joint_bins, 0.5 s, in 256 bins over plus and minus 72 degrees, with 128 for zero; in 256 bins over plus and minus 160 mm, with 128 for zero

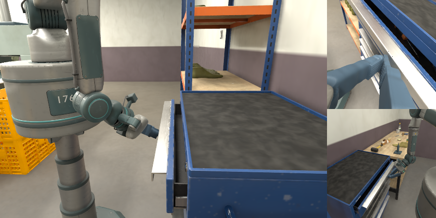R joints 4 67 117 86 54 -6, 423 171 911, -4 81 -58, 100 5 1, 0. Torso joints 385. Camera 906 -214 1194, -71 63 -31, 67 74 -1

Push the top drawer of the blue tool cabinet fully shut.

121 128 121 130 129 136 0 128
